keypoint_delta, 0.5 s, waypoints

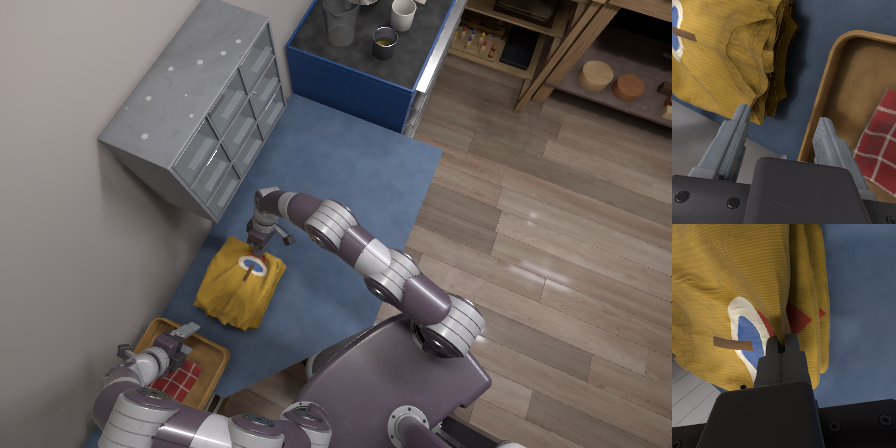R -233 1101 294, -26 88 -39, 35 46 82, 4. L -390 1035 37, 22 88 41, -37 47 -80, 60. Base. Camera 1957, 0 94 33, 100 0 0

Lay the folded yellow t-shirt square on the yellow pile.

R500511501495495489506508514 L500500500 B500500500
